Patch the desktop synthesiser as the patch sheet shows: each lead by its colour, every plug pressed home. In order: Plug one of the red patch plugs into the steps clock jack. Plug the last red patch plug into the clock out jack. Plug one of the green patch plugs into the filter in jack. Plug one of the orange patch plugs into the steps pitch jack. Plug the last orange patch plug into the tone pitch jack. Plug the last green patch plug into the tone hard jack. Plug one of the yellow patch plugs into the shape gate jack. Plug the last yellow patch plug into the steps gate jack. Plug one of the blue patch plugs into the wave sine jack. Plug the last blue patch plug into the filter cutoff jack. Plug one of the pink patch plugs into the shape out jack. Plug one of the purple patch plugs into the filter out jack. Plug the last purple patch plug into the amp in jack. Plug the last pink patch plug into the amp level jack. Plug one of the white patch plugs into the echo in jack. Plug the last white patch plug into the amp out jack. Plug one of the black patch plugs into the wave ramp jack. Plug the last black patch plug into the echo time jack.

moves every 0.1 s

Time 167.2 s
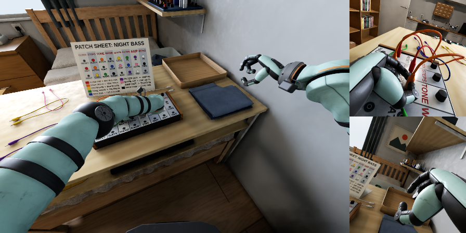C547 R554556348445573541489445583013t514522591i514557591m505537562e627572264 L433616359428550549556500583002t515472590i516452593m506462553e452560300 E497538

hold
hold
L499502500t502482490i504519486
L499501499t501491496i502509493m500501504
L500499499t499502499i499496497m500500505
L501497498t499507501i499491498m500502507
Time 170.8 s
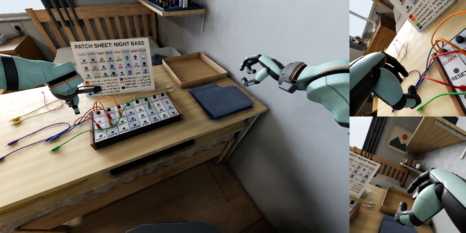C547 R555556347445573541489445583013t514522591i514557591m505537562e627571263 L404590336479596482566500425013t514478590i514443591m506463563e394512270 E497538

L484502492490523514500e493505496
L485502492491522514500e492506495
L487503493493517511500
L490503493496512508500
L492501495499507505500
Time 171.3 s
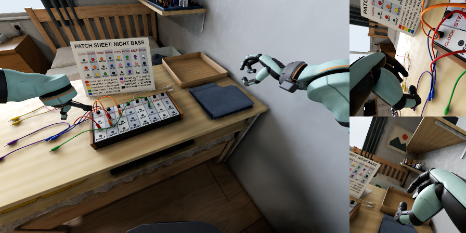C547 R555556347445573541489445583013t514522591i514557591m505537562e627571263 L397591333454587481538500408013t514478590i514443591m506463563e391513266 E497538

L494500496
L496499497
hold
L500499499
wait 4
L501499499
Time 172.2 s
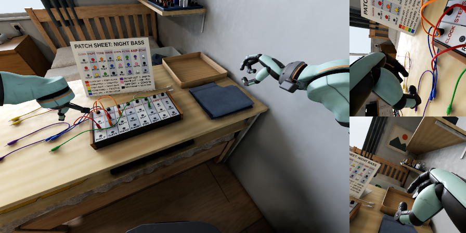C547 R555556347445573541489445583013t514522591i514557591m505537562e627571263 L395592332453586481537501407013t514478590i514443591m506463563e390513265 E497538

hold
hold
hold
B502498504
B508494516
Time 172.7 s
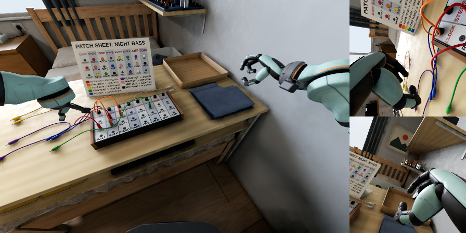C547 R555555348445573541489445583013t514522591i514557591m505537562e628571263 L396592333453586482537501407013t514478590i514443591m506463563e390513266 E497538

B516488533
L501500503499500500500 B523482548
B529479558
B532477563
B532477564
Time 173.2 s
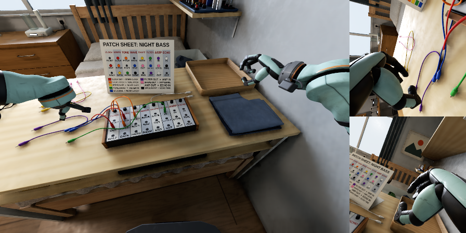C547 R554556348445573541489445583013t514522591i514557591m505537562e627571258 L395592333453586481537500407013t514478590i514443591m506463563e390513267 E497538

B530479559
B525482549
B517487535
B509493518
hold
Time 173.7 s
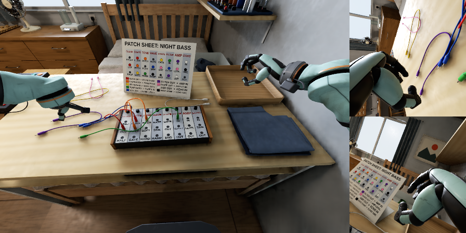C548 R554556347445573541489445583013t514522591i514557591m505537562e627571262 L395592332453586481538500407013t514478590i514443591m506463563e389513264 E497538

hold
hold
hold
hold
hold
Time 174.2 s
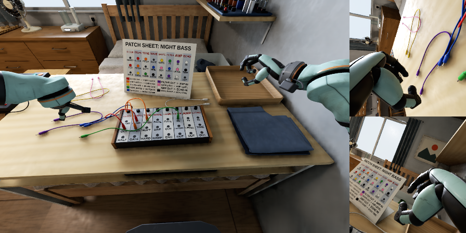C547 R555556347445573541489445583013t514522591i514557591m505537562e627571263 L396592332453586481538500407013t514478590i514443591m506463563e390513265 E497538

hold
hold
hold
L500502499
L500518499
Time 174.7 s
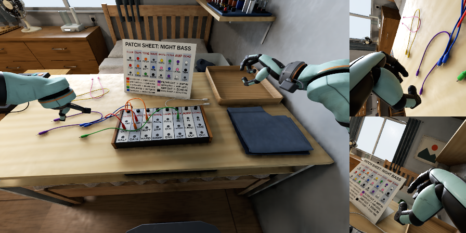C547 R555556347445573541489445583013t514522591i514557591m505537562e627571264 L396594333453586481538500407013t514478590i514443591m506463563e390513266 E497538

L499536499
L498549499
L498553498501500499500
L499545497
L500532497
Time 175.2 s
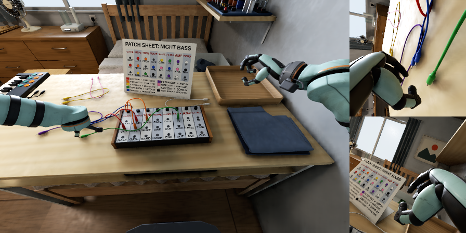C547 R555556347445573541489445583013t514522591i514557591m505537562e627571263 L395619332453586481538500408013t514478590i514443591m506463563e392526276 E497538

L500515498
L500503499
L500499499
hold
L500499499500501499500
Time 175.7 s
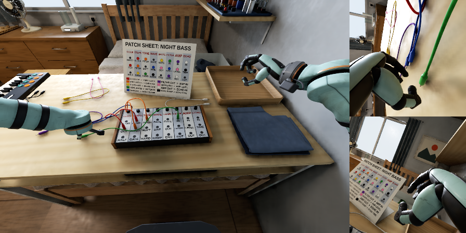C547 R555556347445573541489445583013t514522591i514557591m505537562e627571263 L395622332454587481538500407013t514478590i514443591m506463563e393529277 E497538

L501499499502505493500
L502500498504509486500
L501503497504510485500
L501507498504509488500
L501509499503506492500
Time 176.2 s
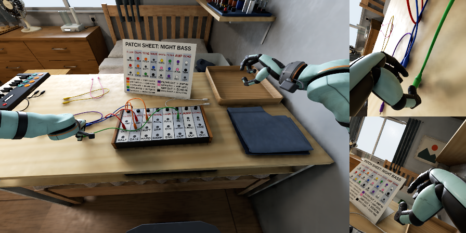C547 R555555347445573541489445583013t514522591i514557591m505537562e628571264 L397625332471595493523500403013t514478590i514443591m506463563e384531268 E497538

L500509499501503495500
L501507499
L501506499
L500503499
hold
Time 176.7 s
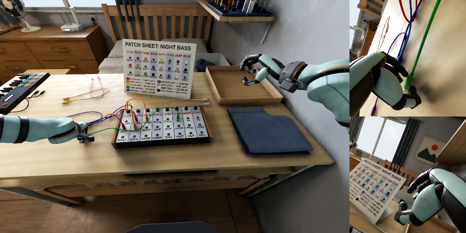C547 R555556347445573541489445583013t514522591i514557591m505537562e627571263 L397629332474596494522499402013t514478590i514443591m506463563e383533268 E497538

hold
L500499499
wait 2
Lt500498500i500503500
Lt500496500i500505500
hold
Lt500496500i500505500
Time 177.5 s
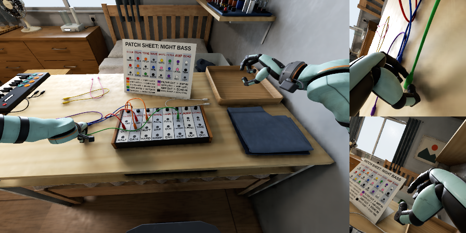C547 R555556347445573541489445583013t514522591i514557591m505537562e627571263 L397629332474596494522499402007t514475590i515447592m506463563e383533268 E497538

Li500505500
Li500505500
Lt500498500i500505500
Lt501499499i501503498m500500499
Lt501492496i502509494m500500497
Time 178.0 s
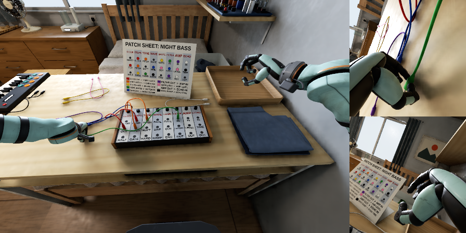C547 R555556347445573541489445583013t514522591i514557591m505537562e627571263 L397629332474596494522499402003t514473590i515452592m506463563e383533268 E497538

Lt502485491i503514489
Lt502483490i503516489m500500497
Lt502482490i504517488m500500497
Lt501485493i502515491
Lt501490495i502511494m500500497
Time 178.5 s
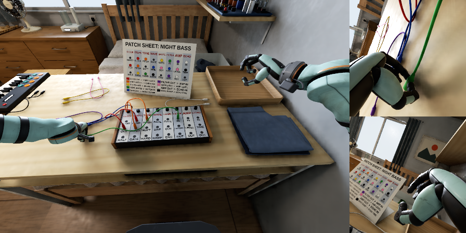C547 R555556347445573541489445583013t514522591i514557591m505537562e627571263 L397629332474596494522499402002t515472590i516453592m506463558e383534268 E497538

Lt500492496i501509495
Lt501492496m500500497
hold
hold
L501485499m500499498
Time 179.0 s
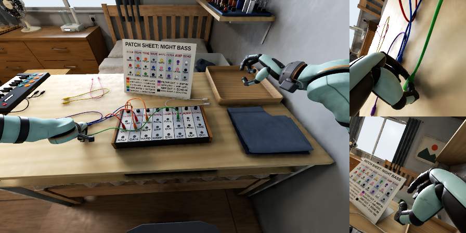C547 R555556347445573541489445583013t514522591i514557591m505537562e627571263 L397628332474596494522499402002t515472590i515453592m506463554e383533268 E497538

L503470499
L506454498501497498500e493483482
L507442498502492495500t501490496i502510494
L511438498502488492500t501488494i503512492
L518440499503485490500t501486493i503514491
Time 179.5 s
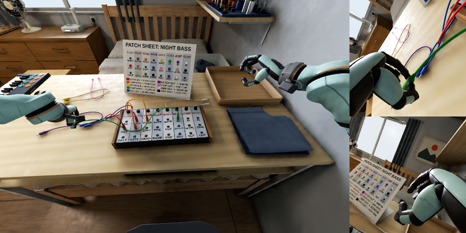C547 R555556348445573541489445583013t514522591i514557591m505537562e627572264 L402601332484598495535501406002t515472590i516453592m506462553e380524258 E497538

L532450499504483489500t502485491i503515489
L545462498504482489500t503483490i504516488
L554477497505483490500t503482490i504517488
L560490497506483490500e528487532
L562498498507483491500e536487538
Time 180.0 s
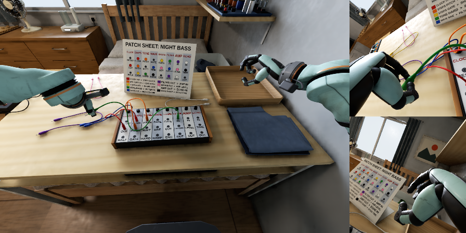C547 R555556347445573541489445583013t514522591i514557591m505537562e627571263 L430587332504600504564500423001t515471590i516453592m506462553e388515265 E497538

L561502499508483491500
L561503501508483491500
L561503503508483492500
L560501507509484493500
L560501510510484493500
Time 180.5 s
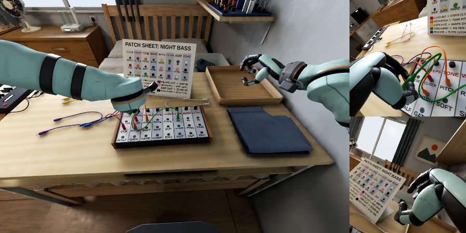C547 R555556347445573541489445583013t514522591i514557591m505537562e627571263 L464589336513596523585501448001t515471590i516453592m506462553e413515286 E497538

L559501512511483494500
L558500516511483494500
L554499524511484495500
L547499533512484496500
L531499545512484497500
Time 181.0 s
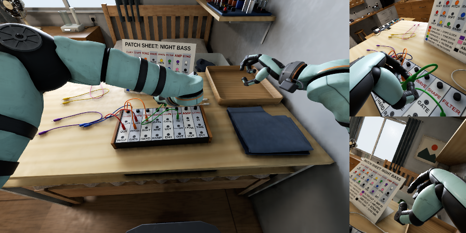C547 R554556347445573541489445583013t514522591i514557591m505537562e627571263 L493589351509588546598501479001t515471590i516454592m506462553e448522297 E497538

L512499553512484497500
L490498552513484498500
L471498543514484499500
L458498512514485500500
L452498479513484501500
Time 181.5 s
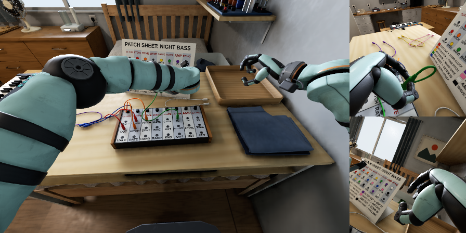C547 R554556347445573541489445583013t514522591i514557591m505537562e627571263 L482589369493575566599500511001t515471590i516453592m506462553e458532297 E497538

L457497457512483502500e476475498
L465496446512483503500e488474495
L474497442511482504500e495482495
L481501442510482505500e504490496
L487513446509482505500e516503499
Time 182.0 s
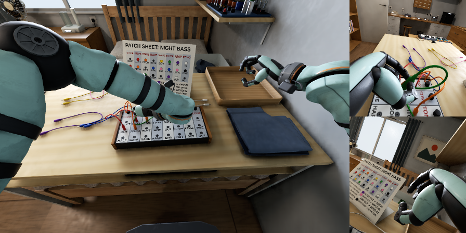C547 R554556348445573541489445583013t514522591i514557591m505537562e627572264 L468590340467557575591499541001t515471590i516454592m506462553e452521296 E497538

L493527452509482505500e525516501
L499535470507485505500e527532504
L504536488504489504500
L505531496502494502500
L503521498
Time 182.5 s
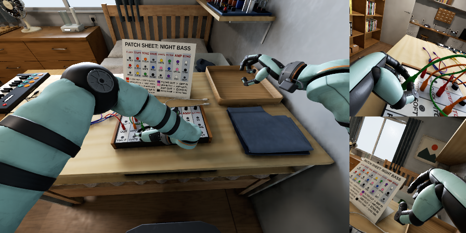C547 R554556347445573541489445583013t514522591i514557591m505537562e627571263 L469607329448546572581500559001t515471590i516454592m506462553e464535297 E497538

L500510498
L499502498
L499499499
hold
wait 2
L498498500
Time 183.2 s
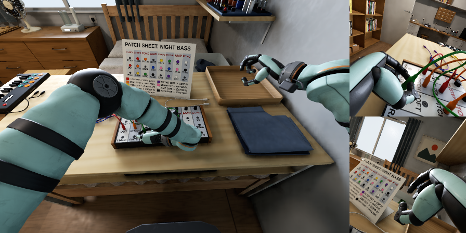C547 R554556347445573541489445583013t514522591i514557591m505537562e627571263 L469609329448547572581500558001t515471590i515453592m506462553e464538297 E497538

hold
hold
Li504517486
hold
hold
L499500501500500501500
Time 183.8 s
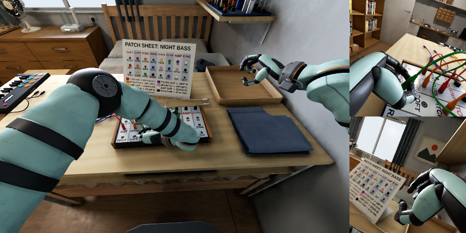C547 R554556347445573541489445583013t514522591i514557591m505537562e627571263 L469609329448547572581500558001t515471590i516454592m506462553e464538297 E497538

L498502503501500503500
L498504504501500504500
L499504504501501504500
L499502504502501503500
L499501502501500502500
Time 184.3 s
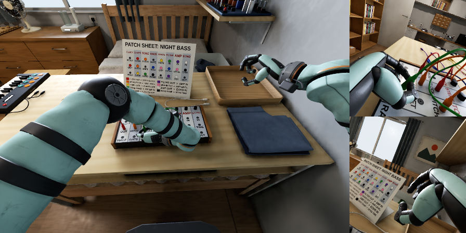C547 R554556347445573541489445583013t514522591i514557591m505537562e627571263 L468611332446542573581504558001t515471590i516454592m506462553e468541297 E497538

L498500500
hold
L499499499
hold
hold
L499500499
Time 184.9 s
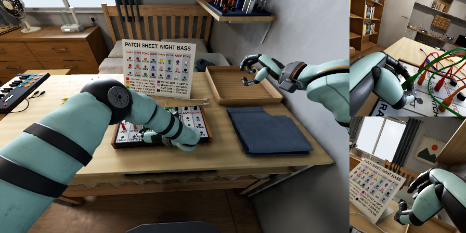C547 R554556347445573541489445583013t514522591i514557591m505537562e627571263 L468611332445541573581505558001t515471590i516454592m506462553e468542296 E497538

L498501500
L497501500
L497501499
L497501499
L497501499
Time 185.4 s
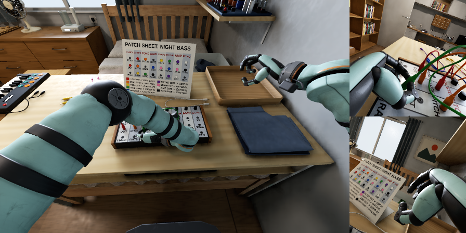C547 R554556347445573541489445583013t514522591i514557591m505537562e627571263 L467613332445541573581505558001t515471590i516454592m506462553e468543297 E497538

hold
L498500499
L499500499
hold
L501499497
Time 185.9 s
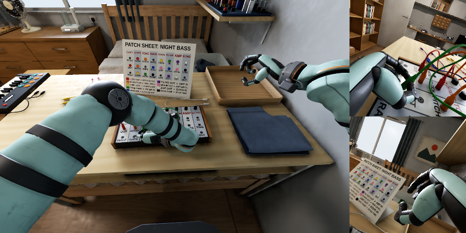C547 R554556347445573541489445583013t514522591i514557591m505537562e627571263 L467613332445541573581505558001t515471589i516454591m506462553e468544297 E497538

L502498496
L502498495
L502498495
L503499494
L503499494
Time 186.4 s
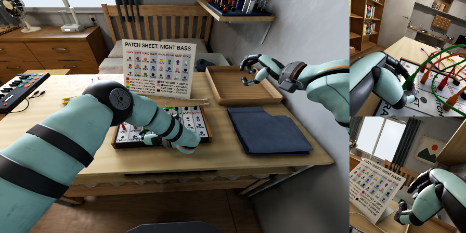C547 R554556347445573541489445583013t514522591i514557591m505537562e627571263 L469613330445541573581505558001t516471590i516453592m506462553e469543296 E497538

hold
hold
hold
L501499497500500500500
L502500497
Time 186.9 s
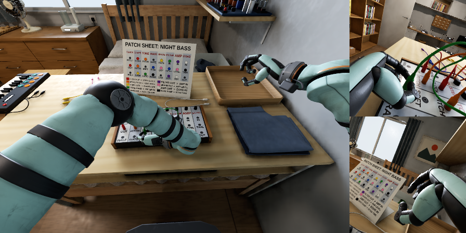C547 R554556347445573541489445583013t514522591i514557591m505537562e627571263 L469613330445541573581506558001t516471590i516453592m506462553e469543296 E497538

L502501497
L501502497
L501503498
L501503498
L501504498
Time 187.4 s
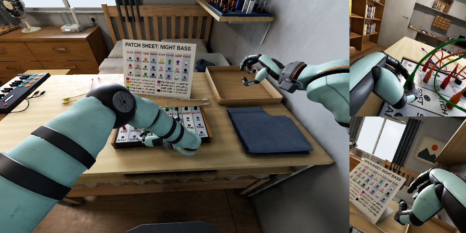C547 R554556347445573541489445583013t514522591i514557591m505537562e627571264 L469614330445541573581505558001t516471590i516453592m506462553e470545296 E497538

L500505499
L500506499
L501506499
L501504499
L501503499t500483491
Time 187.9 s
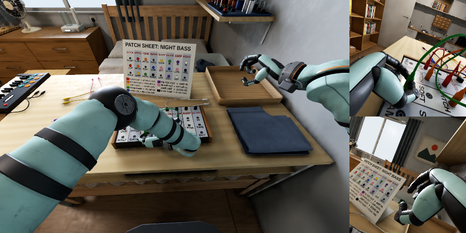C547 R554556348445573541489445583013t514522591i514557591m505537562e627571264 L469616330445541573581505559001t517471590i516453592m506462553e470546297 E497538

hold
Lt500483490
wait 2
L501502500t500491495i502510494
L501500499t499500500i500501500
L501498499t500501500i499499500
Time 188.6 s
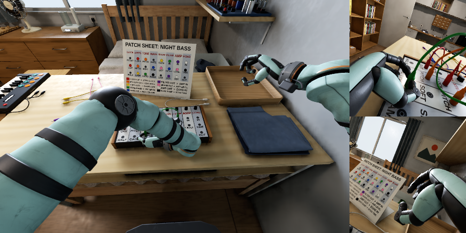C547 R554556348445573541489445583013t514522591i514557591m505537562e627571264 L469616329445541573581505558002t518471590i520452592m506462553e470546296 E497538

L501495498t499502500i496499500
L503492495t500503500i499499499
L506489491t500503500i500498499
L508485487t499507501i499492499m500501503
L508481486t498504501i498493500m500500505
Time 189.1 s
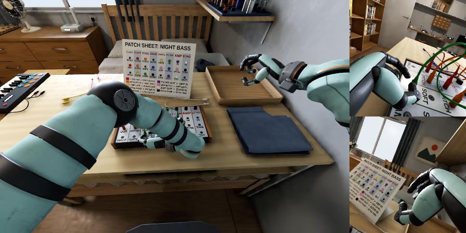C547 R554556347445573541489445583013t514522591i514557591m505537562e627571263 L472612326445541573581505558008t517475590i516447592m506462553e472542295 E497538

L508478487m500500505
L507476488t498500500i499499500m500500505
L502478493m499501504
L496480500500500500500m499501504
L490476505497504498500e484479502
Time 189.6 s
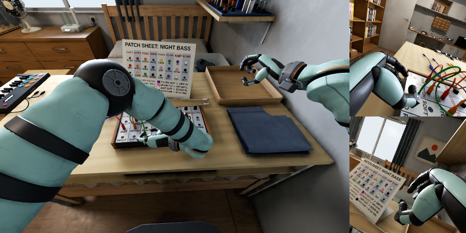C547 R554556347445573541489445583013t514522591i514557591m505537562e627571264 L475600322446541573581505558012t515478590i514443592m505463561e472531294 E497538

L486472508493509496500e470470503
L479474512489514493500
L473480516485517492500
L471486519483519493500
L470491520482520494500
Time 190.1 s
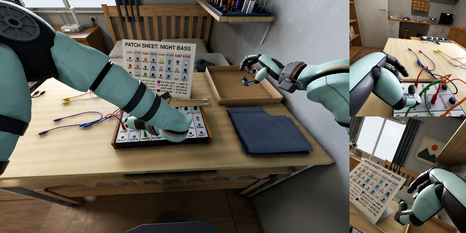C547 R554556347445573541489445583013t514522591i514557591m505537562e627571264 L464589330473564572595504531012t515478590i514443592m505464562e447515294 E497538

L470493520482520496500
L470494520482520497500
L470496521481520498500
L470497521481520500500
L470497521481520502500
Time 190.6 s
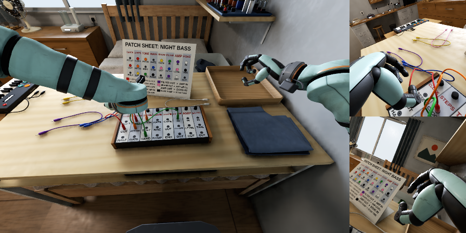C547 R555556347445573541489445583013t514522591i514557591m505537562e627571263 L448588341501588548600503491012t515478590i514443592m505464562e420510287 E497538

L471498522482521503500
L472499522482521504500
L472499522482520506500
L472499522483520508500
L472499522484520509500
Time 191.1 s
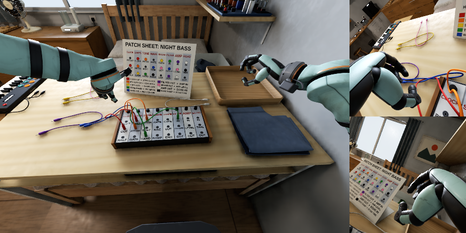C547 R555556347445573541489445583013t514522591i514557591m505537562e627571263 L433589352504599512588502452012t515478590i514443592m505464562e410512283 E497538

L473500521485521510500
L474500521486521511500
L474501521486521513500
L475501521488521515500
L475502520489520516500
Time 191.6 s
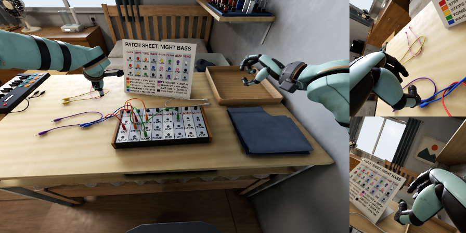C547 R555556347445573541489445583013t514522591i514557591m505537562e627571263 L417590364481597486561500421012t515478590i514443592m505464562e413516287 E497538

L477503519490520515500
L480504516493517513500
L482503513496512510500
L486501509498506506500
L490501505
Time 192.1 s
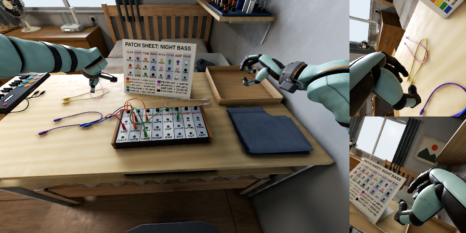C547 R555556347445573541489445583013t514522591i514557591m505537562e627571263 L405591372457588481539499408012t515478590i514443592m505464562e416523291 E497538

L495500502
L499499500
hold
hold
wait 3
L501499498
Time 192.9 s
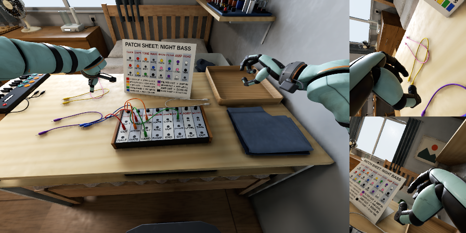C547 R555556347445573541489445583013t514522591i514557591m505537562e627571263 L404592373457588481539499408012t515478590i514443592m505464562e416524291 E497538

hold
hold
hold
B501503500
B504511500
B507522500
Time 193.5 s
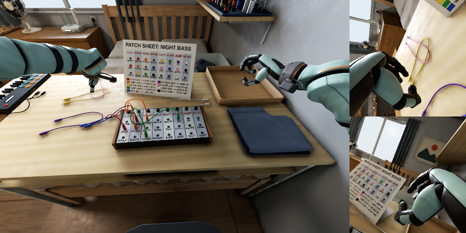C547 R554556347445573541489445583013t514522591i514557591m505537562e625571264 L404591373457588481539500408012t515478590i514443592m505464562e415524292 E497538

B510534500
B513544500
B516551500
B518556500
B518558500
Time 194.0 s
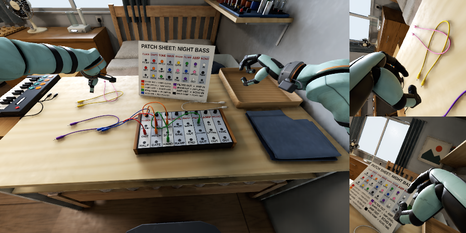C547 R554556347445573541489445583013t514522591i514557591m505537562e627571264 L404592373457588481539499408012t515478590i514443592m505464562e416524292 E497538

B518558501
B518557501
B516552500
B513544500
B511535500
